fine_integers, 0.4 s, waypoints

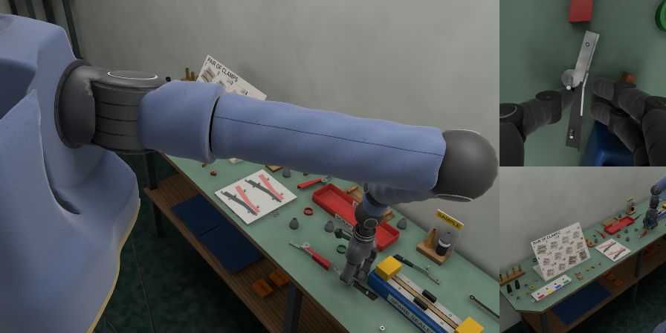R 363 -736 24, 0 -1 -100, 87 -50 0, 18, tips 0 -21 176, 15 20 178, -15 20 178. Base. Camera -581 -576 1163, 77 14 -63, 20 -98 2
36337,-73615,2437,27112,15743,-93,1836,0,-2116,17648,1517,1969,17788,-1517,1969,17788,0,0,0

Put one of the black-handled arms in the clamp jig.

36246,-73848,2467,27110,15743,-87,916,0,-1666,17648,1517,1569,17788,-1517,1569,17788,0,4,-3
